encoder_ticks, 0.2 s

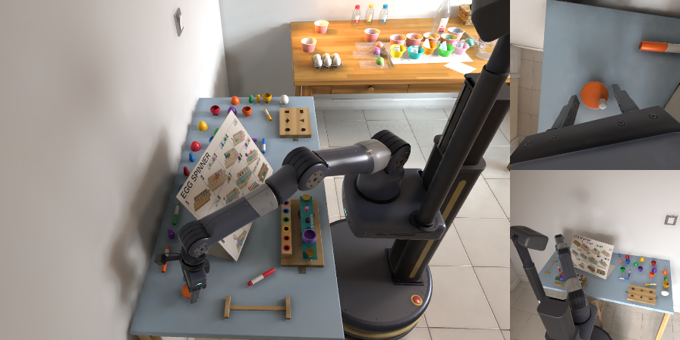R joints -35 77 18 -2 72 8, 665 416 27, 21 11 -97, 45 -89 0, 64. Torso joints 417. Base. Camera 407 874 957, 8 -71 -70, -100 -6 -5
1649,2923,2252,2025,2863,2144,64,417,0,0,2048

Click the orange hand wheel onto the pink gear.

1649,2925,2255,2025,2857,2145,64,417,0,0,2048
